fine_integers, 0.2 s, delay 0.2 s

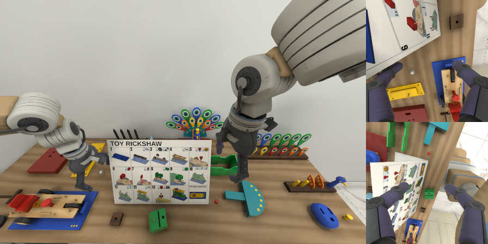R 268 -149 1096, 0 0 -100, -100 -8 0, 64, tips 0 -41 146, 0 40 147. L 369 288 930, 0 0 -100, -96 28 0, 89, tips 0 54 146, 0 -52 147. Base. Head -7 41. Camera 104 -10 1401, 75 -9 -66, -12 -99 0
26819,-14937,109556,-23119,21259,75,6430,0,-4064,14597,0,4026,14665,36850,28819,92981,18837,-25092,8,8948,0,5371,14574,0,-5238,14664,0,0,0,-1240,7137

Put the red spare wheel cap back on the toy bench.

26824,-14921,109558,-23124,21263,75,6464,0,-4123,14605,0,4038,14666,36832,28817,92990,18834,-25088,10,9015,0,5389,14572,0,-5258,14657,-310,-823,-149,-1240,7137
